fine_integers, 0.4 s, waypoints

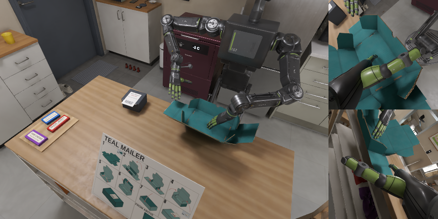R 387 -306 882, 24 -13 -96, 78 62 11, 96, tips 123 19 41, 27 143 97, 4 154 102, -18 145 97, -38 123 85. L 501 94 889, -6 44 -90, 3 90 44, 96, tips 123 -19 41, 26 -143 97, 4 -154 101, -18 -145 97, -38 -123 85. Base. Camera 1264 99 1702, -62 -33 -71, -50 87 3
38705,-30561,88196,12687,25749,-117,9600,12319,1901,4126,2671,14330,9697,446,15409,10167,-1778,14484,9714,-3833,12313,8453,50070,9391,88895,-206,-29981,-6955,9600,12327,-1886,4112,2650,-14331,9680,358,-15435,10081,-1754,-14469,9723,-3796,-12341,8472,0,0,0

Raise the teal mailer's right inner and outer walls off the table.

32439,-30431,85706,14305,24030,-160,9600,12319,1904,4124,2679,14332,9693,446,15676,9821,-1781,14477,9721,-3828,12305,8462,49992,9960,88021,23,-29523,-8051,9600,12377,-1890,4122,2573,-14309,9667,213,-14138,11346,-1722,-14507,9709,-3790,-12355,8435,32,-2,-2
